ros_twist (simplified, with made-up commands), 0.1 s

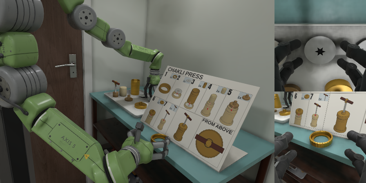R 402 -107 59, 61 77 -18, 78 -62 0, 92, tips 19 -54 147, 18 54 147, -18 54 147, -18 -53 147. L 559 417 28, 0 -1 -100, 34 -94 0, 65, tips 18 41 146, 18 -40 147, -18 -40 147, -18 40 147. Base. Camera 219 -666 411, 21 93 -29, 98 -20 5

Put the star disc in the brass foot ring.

right_twist: {linear: {x: 0.000, y: 0.000, z: 0.000}, angular: {x: 0.00, y: 0.00, z: 0.00}}
right_gripper: {position: 0.092}
right_thumb: {thumb_x: 0.000, thumb_y: 0.000, thumb_z: 0.000}
right_index: {index_x: 0.000, index_y: 0.000, index_z: 0.000}
right_middle: {middle_x: 0.000, middle_y: 0.000, middle_z: 0.000}
right_ring: {ring_x: 0.000, ring_y: 0.000, ring_z: 0.000}
left_twist: {linear: {x: 0.000, y: 0.000, z: -0.025}, angular: {x: 0.00, y: 0.00, z: 0.00}}
left_gripper: {position: 0.066}
left_thumb: {thumb_x: 0.000, thumb_y: 0.000, thumb_z: 0.000}
left_index: {index_x: 0.000, index_y: 0.000, index_z: 0.000}
left_middle: {middle_x: 0.000, middle_y: 0.000, middle_z: 0.000}
left_ring: {ring_x: 0.000, ring_y: 0.000, ring_z: 0.000}
cmd_vel: {linear: {x: 0.000, y: 0.000}, angular: {z: 0.00}}
